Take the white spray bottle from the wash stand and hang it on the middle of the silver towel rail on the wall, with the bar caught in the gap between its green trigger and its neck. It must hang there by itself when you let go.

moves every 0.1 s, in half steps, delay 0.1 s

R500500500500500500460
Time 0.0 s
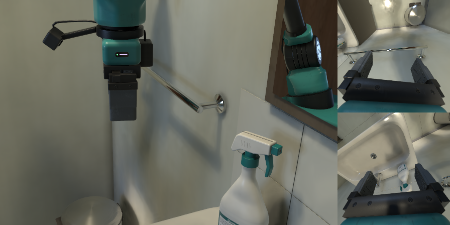C524 R486568405500600501483500599094 L472551532500600500484500599094

R507502506496494499460
R515502513493482496460
R529504523487468494500
R539506532481456493500
R545510538475448493500
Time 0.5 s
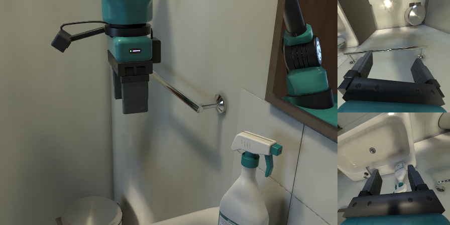C524 R490569408504600494466507594059 L472551532500600501484500599094

R550510537473444492500
R552510538473442494500
R548510535472444496500
R548510535470444498500
R549512531468444497500
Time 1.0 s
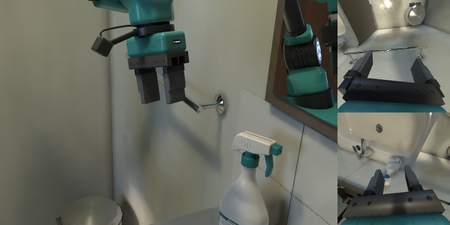C524 R504571418518595474425530559051 L472551532500600501484499599094

R548512528467446499500
R547512526466446503500
R547512524463446504500
R546514521463448504500
R543514518463450506500
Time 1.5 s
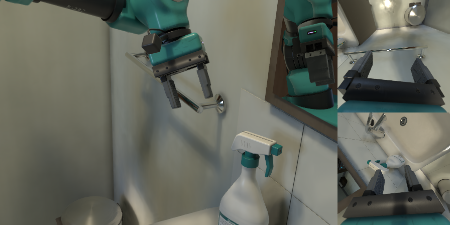C524 R518575426536583457408538496051 L472551532500600501484499599094

R543514516462450508500
R544514515460450509500
R543516510457452511500
R537516509461456512500
R534516505464462510500
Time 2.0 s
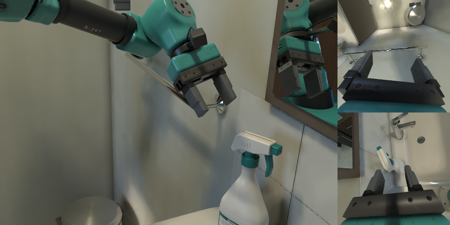C524 R529579430550569448419517445051 L472551532500600501484499599094

R528510504469468508500
R520508504477476508500
R512504501486484504500
R506504500491492502500
R502502499
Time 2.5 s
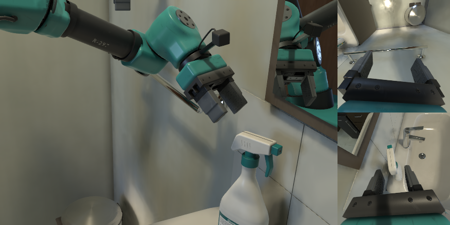C524 R534581430557562446431501428051 L472551532500600501484500599094

hold
hold
hold
R510510493
R523522486
R536534477
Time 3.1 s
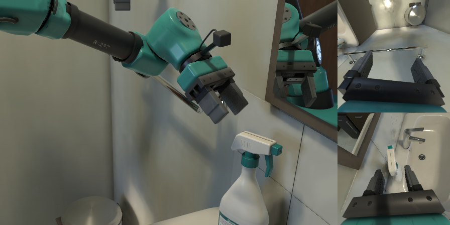C524 R535582430557561445431500428051 L472551532500600500484500599094

R541540472
R538540469
R530532475
R519520483
R511512491
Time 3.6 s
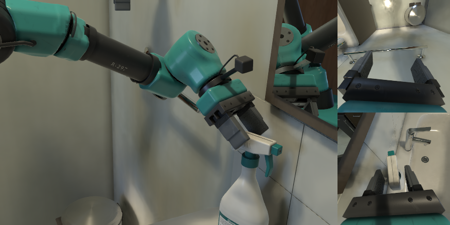C524 R545591423557561445431500428051 L472551532500600501484500599094

R505504495
hold
hold
hold
R500500500502500501460
R500500500502500501460
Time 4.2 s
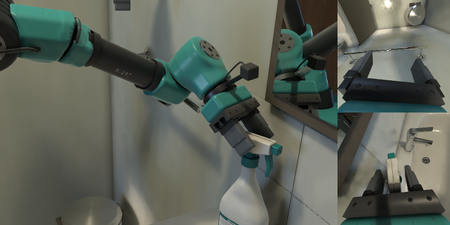C524 R546593421557561446431500428050 L472551532500600500484500599094

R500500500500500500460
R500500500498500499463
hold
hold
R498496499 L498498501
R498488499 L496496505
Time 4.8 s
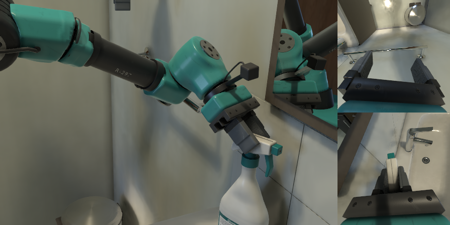C524 R546593421557561445431500428024 L472551532500600500484500599094

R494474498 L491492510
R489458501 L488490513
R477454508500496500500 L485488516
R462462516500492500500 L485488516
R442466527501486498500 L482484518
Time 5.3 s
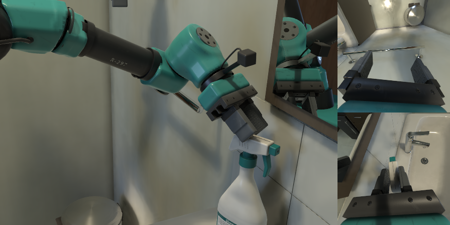C524 R544586422558562446432500427025 L469549534500600500484500599094

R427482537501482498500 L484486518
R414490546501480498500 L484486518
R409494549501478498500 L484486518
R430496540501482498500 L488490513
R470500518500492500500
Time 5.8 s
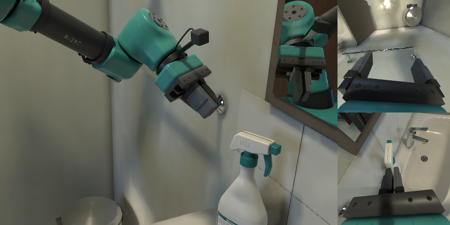C524 R523580432568560457445501416000 L465545539500600500484500599094

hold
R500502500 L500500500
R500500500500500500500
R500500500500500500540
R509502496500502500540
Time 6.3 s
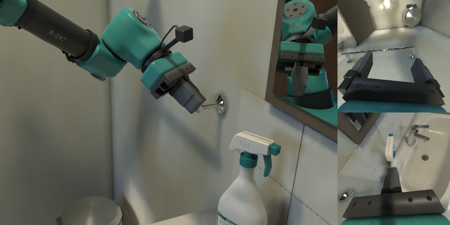C524 R519580435569559459448501414000 L464544540500600500484500599094

R521506493500506500540
R535510487499512502540
R547514482501516502533
R553516482501518502500
R554516480499518502500
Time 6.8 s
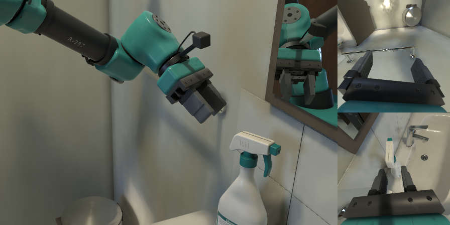C524 R528583431564561453440501420040 L464544540500600501484499599094

R552520479499514502500
R546522478499512502500
R538524476
R535530473500502500500
R528528475
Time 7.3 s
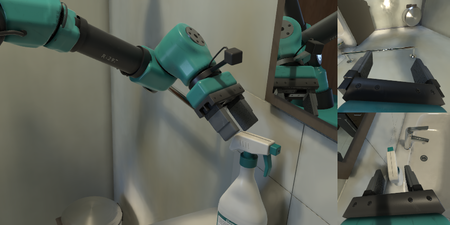C524 R540589425558562446432500427050 L464544540500600501484499599094

R523524479
R515516484
R511512491
R505506495
hold
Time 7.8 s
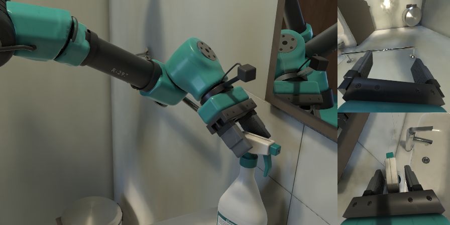C524 R545594421558562447432500427050 L464544540500600500484500599094

hold
R500500500500500500460
R500500500500500500460
R500500500500500500460
R500500500500500500460
hold
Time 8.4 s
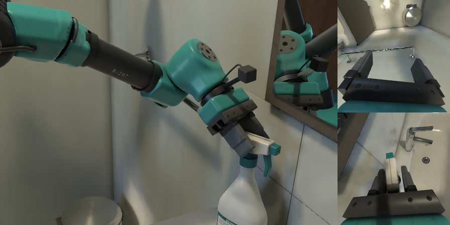C524 R545594421558562447432500427032 L464544540500600500484500599094

hold
hold
R500496500
R498490499
R498482499
R498474499
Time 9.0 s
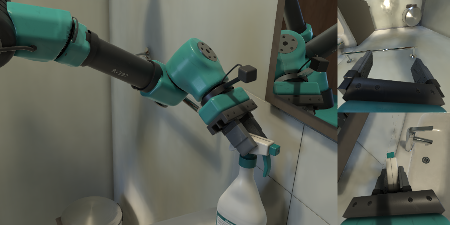C524 R545593420557562447432500427024 L464544540500600500484500599094

R498476499
R496476501
hold
hold
hold
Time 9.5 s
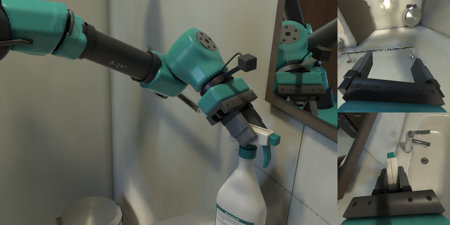C524 R545589420558562447432500427024 L464544540500600500484500599094

hold
R498488501 L498500501
R491480502 L495500505
R479472507501498498500 L493500509
R465472515499492498500 L491500510
R444472530499486498500 L488498511
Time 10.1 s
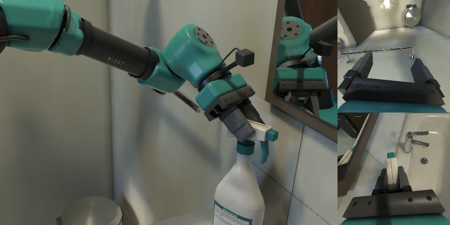C524 R542585421559562447433501426024 L463545541500600500484500599094

R428478540499484498500 L488498513
R415482549501480498500 L488500513
R409490555499478498500 L490502512
R411492558499476498500 L490500512
R415494565499474498500 L490500514
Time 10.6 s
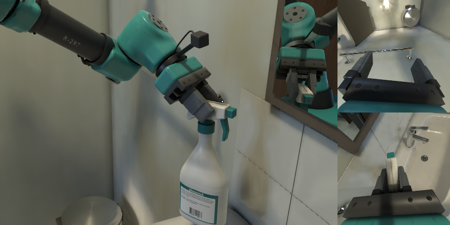C524 R523581432568560457446501416024 L461544544500600500484500599094

R423494572499470496500 L488498511
R433496581499468496500 L491500510
R442496585499468496500 L494500507
R448496593497464495500 L495500505
R452496596497462495500 L497500503
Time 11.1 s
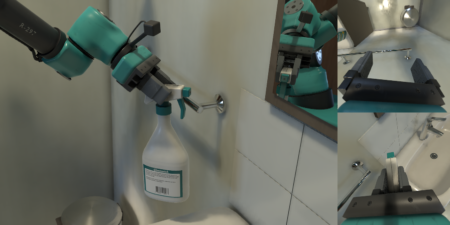C524 R502581455580557480474503403024 L458544547500600500484500599094

R452496595497464495500
R450496596498462493500
R450496596498462493500
R450496596499462496500
R451498598499462496500
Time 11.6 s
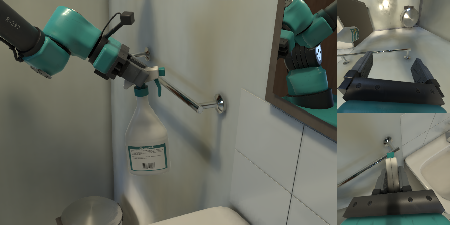C524 R489580478585553506506502400024 L458544548500600501484499599094

R456496596497466495500
R465496594497468495500
R481494590499474496500
R498494589499480496500
R516494584499488496500
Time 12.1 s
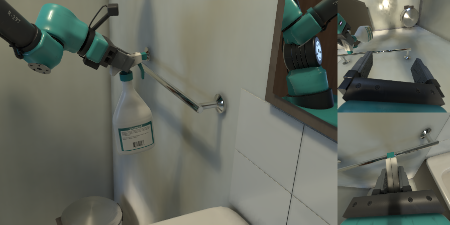C524 R479580506580551532537501407024 L458544548500600501484499599094

R527496572499492496500
R528498554
R523498538
R514500523
R509502511
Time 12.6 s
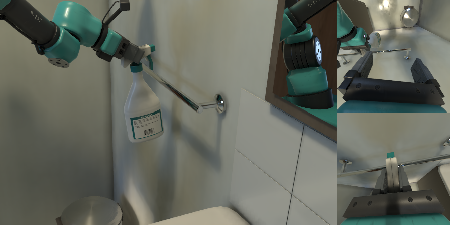C524 R484580521579550536542499409024 L458544548500600501484499599094

hold
R500500500
hold
hold
hold
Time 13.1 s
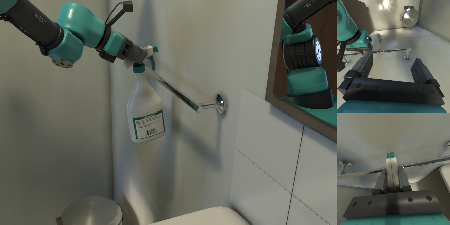C524 R485581522579550536542500409024 L458544548500600500484500599094

R506496500502498499500
R515498500502496499500
R522504502501496498500
R524508505
R519514505501498498500
R513516504
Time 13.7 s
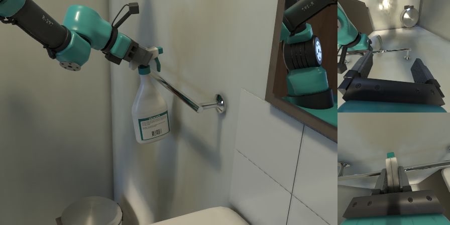C524 R490583523578549539544500410024 L458544548500600501484500599094

R508520502
R504520501
R502518501
R502518501
R501514502
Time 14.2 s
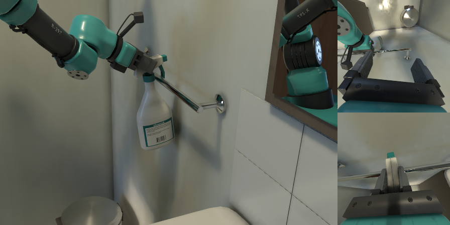C524 R492589523578549539545500410024 L458544548500600500484500599094

R501508502
R500500500
hold
hold
R500500500500500500530
hold
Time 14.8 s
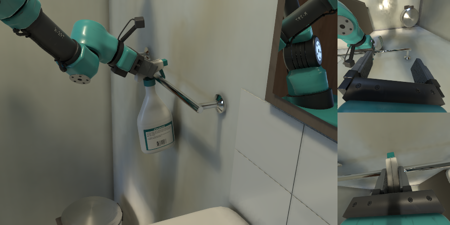C524 R492591524578549539545500411024 L458544548500600500484500599094

hold
hold
hold
hold
hold
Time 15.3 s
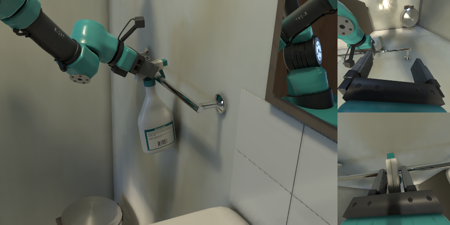C524 R492591524578549539545500410044 L458544548500600500484500599094

hold
hold
hold
R495498496
R487492494
R474484488
